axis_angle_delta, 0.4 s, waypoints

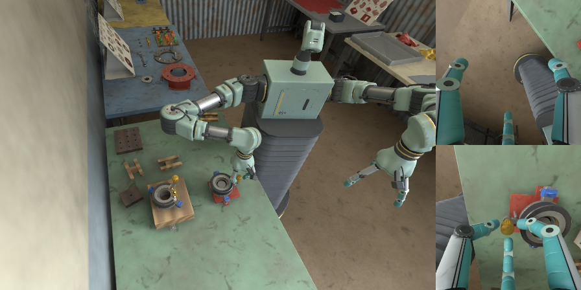R 348 -256 85, 0 0 -100, -19 -98 0, 36, tips 0 -26 147, 22 13 147, -22 13 147. L 542 108 332, 0 0 -100, 0 -100 0, 142, tips 0 82 147, 71 -41 147, -71 -41 147. Base. Camera 899 -445 928, -65 10 -75, 7 99 7

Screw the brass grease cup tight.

right position: 0.0 0.1 0.0; rotation: 0.00 0.00 1.00 60.6; gripper: 3.6; thumb: 0.0 0.0 0.0; index: 0.0 0.0 0.0; middle: -0.1 0.0 0.0
left position: 0.0 0.0 0.0; rotation: -0.82 0.56 -0.07 0.1
base: 0.0 0.0 0.0
